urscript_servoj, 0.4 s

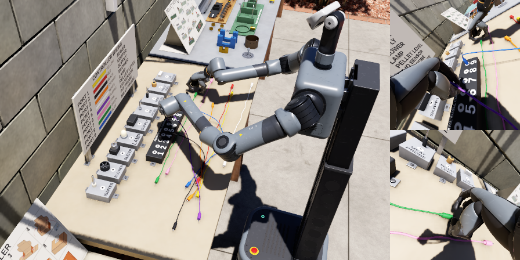R joints 19 45 -33 89 18 -58 55, 632 -327 19, 2 0 -100, 96 -28 2, 10, tips 17 28 108, 26 65 109, 6 44 75, -13 40 66. L joints 49 29 -49 76 70 -46 -18, 666 -5 82, 5 -17 -98, -53 83 -17, 3, tips 17 -38 123, 24 -57 125, 6 -56 125, -14 -43 57. Torso joints 742. Base. Camera 111 1420 1361, 21 -72 -66, -95 -31 3
servoj([0.3363, 0.7770, -0.5788, 1.5554, 0.3125, -1.0059, 0.9600]) # right
rq_move(229) # right
set_thumb([0.017, 0.028, 0.108]) # right
set_index([0.026, 0.065, 0.109]) # right
set_middle([0.006, 0.044, 0.075]) # right
set_ring([-0.013, 0.040, 0.066]) # right
servoj([0.8475, 0.4986, -0.8578, 1.3246, 1.2233, -0.7982, -0.3118]) # left
rq_move(248) # left
set_thumb([0.017, -0.038, 0.123]) # left
set_index([0.024, -0.057, 0.125]) # left
set_middle([0.006, -0.056, 0.125]) # left
set_ring([-0.014, -0.043, 0.057]) # left
set_torso([0.742])
set_base([0.000, 0.000, 0.0000])

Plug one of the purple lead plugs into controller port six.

servoj([0.3372, 0.7516, -0.6122, 1.5053, 0.2751, -0.9669, 0.9955]) # right
set_thumb([0.017, 0.027, 0.108]) # right
servoj([0.8418, 0.4909, -0.8609, 1.3086, 1.2261, -0.7877, -0.3271]) # left
rq_move(255) # left
set_thumb([0.019, -0.053, 0.117]) # left
set_index([0.023, -0.049, 0.122]) # left
set_middle([0.006, -0.047, 0.121]) # left
set_ring([-0.013, -0.043, 0.056]) # left
set_torso([0.743])
set_base([0.000, 0.000, 0.0001])
